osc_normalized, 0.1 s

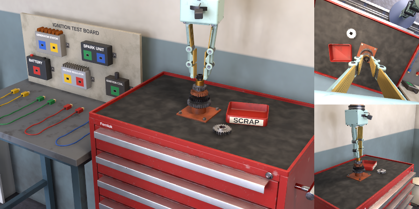R 750 -419 150, 0 0 -100, -22 98 0, 29. Camera -540 -1106 693, 76 50 -41, 55 -84 -1

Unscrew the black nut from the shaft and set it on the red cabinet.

[0.000, 0.000, 0.000, 0.000, 0.000, -0.039, 0.67]
